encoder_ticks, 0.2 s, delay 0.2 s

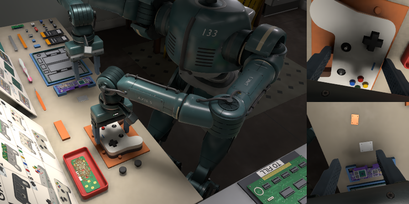R joints 105 65 -90 127 -77 97 -8, 349 -248 120, 0 0 -100, 94 -34 0, 60. L joints 88 8 -88 86 89 -89 -33, 441 -46 37, -2 -5 -100, 94 -34 0, 86. Torso joints 244. Base. Camera 907 441 725, -62 -45 -64, -62 78 5
3244,2791,1020,3489,1174,3149,1956,60,3045,2141,1049,3021,3064,1037,1676,86,244,0,0,2048

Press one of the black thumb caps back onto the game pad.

3244,2791,1020,3489,1174,3149,1957,61,3067,2139,1071,3020,3083,1011,1679,86,244,0,0,2048
